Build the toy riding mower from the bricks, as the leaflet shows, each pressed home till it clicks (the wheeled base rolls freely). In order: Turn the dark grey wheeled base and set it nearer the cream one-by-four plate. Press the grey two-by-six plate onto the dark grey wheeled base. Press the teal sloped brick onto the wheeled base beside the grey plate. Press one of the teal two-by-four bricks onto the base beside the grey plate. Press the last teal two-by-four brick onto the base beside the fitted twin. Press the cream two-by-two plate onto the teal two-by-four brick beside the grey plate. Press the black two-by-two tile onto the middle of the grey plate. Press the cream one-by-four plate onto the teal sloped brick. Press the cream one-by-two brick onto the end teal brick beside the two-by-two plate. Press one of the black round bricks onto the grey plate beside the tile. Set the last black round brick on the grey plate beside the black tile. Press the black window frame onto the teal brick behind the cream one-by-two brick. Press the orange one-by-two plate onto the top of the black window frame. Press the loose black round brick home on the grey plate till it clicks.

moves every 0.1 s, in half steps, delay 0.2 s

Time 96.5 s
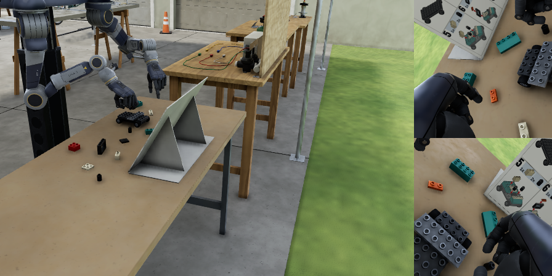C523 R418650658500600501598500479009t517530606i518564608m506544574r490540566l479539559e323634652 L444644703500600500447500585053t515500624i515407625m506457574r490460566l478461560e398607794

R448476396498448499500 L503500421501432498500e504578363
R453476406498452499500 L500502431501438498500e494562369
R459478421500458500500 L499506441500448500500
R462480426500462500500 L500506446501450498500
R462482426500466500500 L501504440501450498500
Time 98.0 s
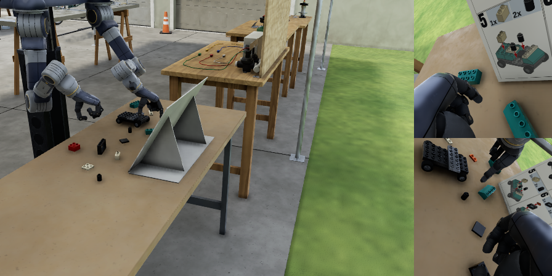C523 R394643607500600500583499556009t517530606i518564608m506544574r490540566l479539559e333634636 L447654653500600500406501466053t515500624i515407625m506457574r490460566l478461560e417619720

hold
hold
R501498504
hold
hold
hold
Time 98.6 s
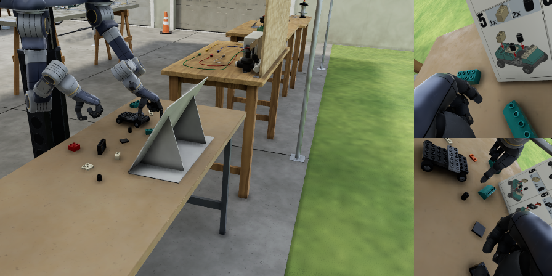C523 R394643607500600500583500556009t517530606i518564608m506544574r490540566l479539559e333634636 L447654653500600500406500467053t515500624i515407625m506457574r490460566l478461560e417619721

L503506489
L507518477
L509534469499500502500
L508546473
L505546485
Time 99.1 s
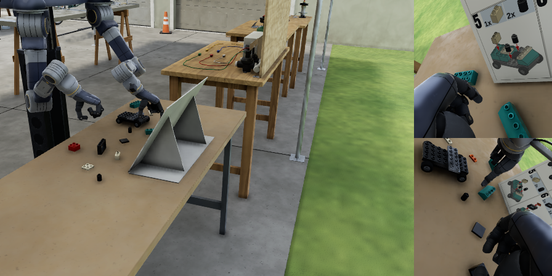C523 R394643607500600500583500556009t517530606i518564608m506544574r490540566l479539559e333634636 L447656650500600500406501467053t515500624i515407625m506457574r490460566l478461560e417618718

L501538496
L499522502
hold
hold
hold
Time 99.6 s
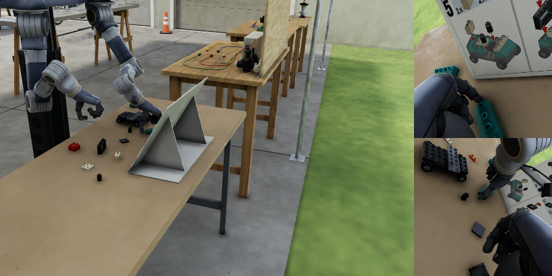C523 R394643607500600500583500556009t517530606i518564608m506544574r490540566l479539559e333634636 L449667646500600500406500467053t515500624i515407625m506457574r490460566l478461560e415618715

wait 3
L499498502
hold
hold
Lt500495500i500504500
hold
Lt500495500i500504500
Lt500495500i500504500
Lt500495500i500504500
Li500504500
Lt500496500i500504500
Lt500501500i501500500
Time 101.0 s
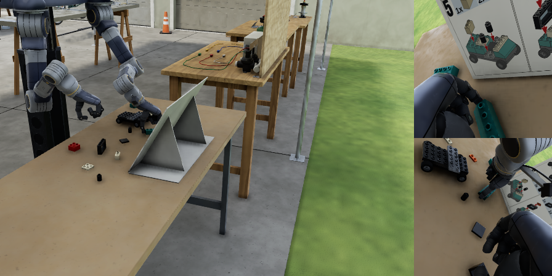C523 R394643607500600500583500556009t517530606i518564608m506544574r490540566l479539559e333634636 L449667646500600500406500467042t515492624i515414625m506457574r490460566l478461560e415618715

Lt501493500i501507500r500500499l500500499
Lt501484499i501515499m500500497r500500497l501500497
Lt501477498i501522498
Lm500500497r500500497
Lt501477497i502523497m500500497r500500497l501499497
Lm500500497
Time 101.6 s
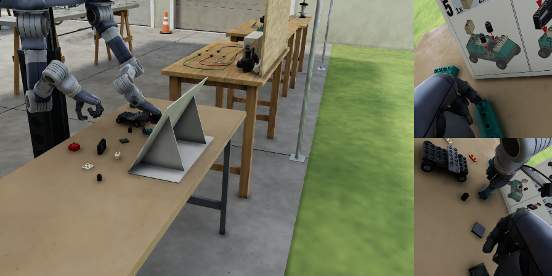C523 R394643607500600500583500556009t517530606i518564608m506544574r490540566l479539559e333634636 L449667646500600500406500467038t515489625i515416625m506457572r490460563l479461557e415618715

Lm500500497r500500497
Lm500500497r500499497l500500498
hold
Rt500499501i499502502 Lm500500497r500499497l500500498
Rt501493509i498510511
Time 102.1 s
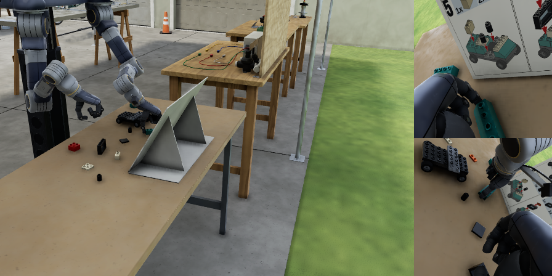C523 R394643607500600500583500556009t517530606i518564608m506544574r490540566l479539559e333634636 L449667646500600500406500467038t515489625i515416625m506457567r490460560l479460554e415618715

Rt501481517i497525517
Rt500469517i498533514 Lm500499498r500499499l500499499
Rt500469510i500527506
Rt498476501i501515500
Rt497487498i501507498 Lm500499499r499499499l500499499
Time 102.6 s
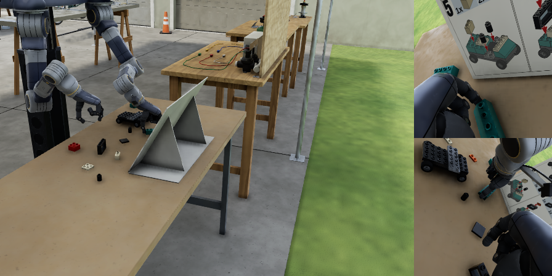C523 R394643607500600500583500556039t518512622i514589625m506544574r490540566l479539559e333634636 L449667646500600500406500467038t515489625i515416625m506456564r490459557l479460552e415618715

hold
hold
hold
hold
hold
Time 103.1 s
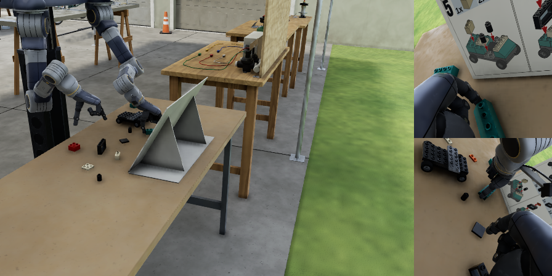C523 R394643607500600500583500556072t515488623i515606624m506544574r490540566l479539559e333634636 L449667646500600500406500467039t515489625i515416625m506455562r490458556l478458551e415618715

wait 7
Re490498491
Re483498487
Re484498485
Re482498484
Re480496482
Re479494481
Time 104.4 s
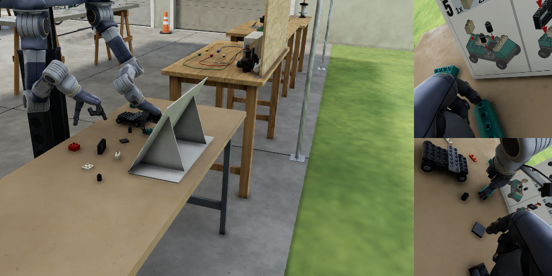C523 R394643607500600500583500556072t515488623i515606624m506544574r490540566l479539559e330634634 L449667646500600500406500467038t515489625i515416625m506455562r490458556l478458551e415618715

Re475494478
Re472492475
Re469490472
Re475490478
hold
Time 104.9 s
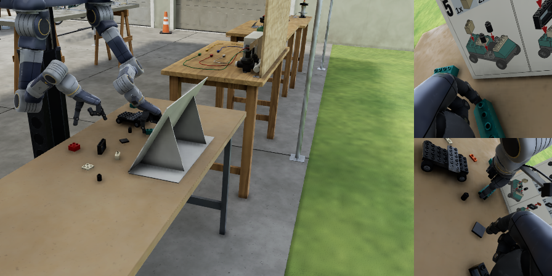C523 R394643607500600500583500556072t515488623i515606624m506544574r490540566l479539559e324633629 L449667646500600500406500467039t515489625i515416625m506455562r490458556l478458551e415618715

hold
hold
hold
hold
hold
hold
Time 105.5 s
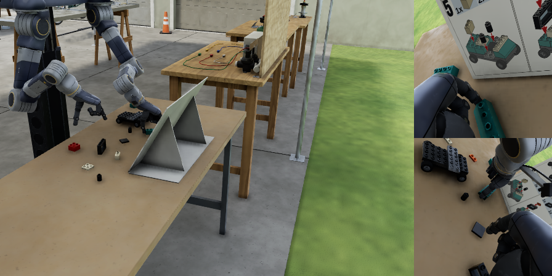C523 R394643607500600500583500556072t515488623i515606624m506544574r490540566l479539559e321632626 L449667646500600500406500467039t515489625i515416625m506455562r490458556l478458551e415618715

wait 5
Rt500510502i500490502 L497484503500510500500
L496470505500524500500
Rt500509501i500491501 L495468509500544500500e511508545
Rt500502500i500499500 L495476511500560500500e510514564
Rt500511501i500489501m500500499r500500499l500500499 L494482513498568499500e503518574
Rt500502500i500499500m500500501r500500501l500500501 L492484514498572499500e498516575
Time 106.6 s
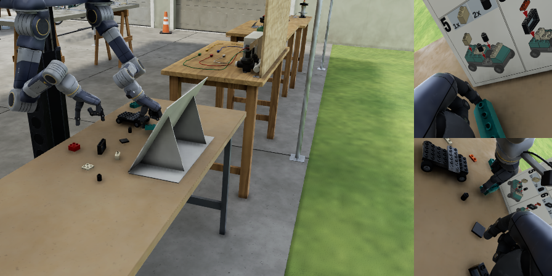C523 R394643607500600500583500556057t515498625i515595625m506544574r490540566l479539559e321632626 L448661647500600500400500491039t515489625i515416625m506455562r490458556l478458551e417619721

Rt500511501i500489501m500500499r500500499l500500499 L492486514500572500500
R500498506t500496499i500505499m500500501r500500501l500500501 L492488514500572500500
R508496530 L492490514500572500500
R516492559t500494499 L492490514500572500500e510492555
R525486589 L492490514500572500500e522480551
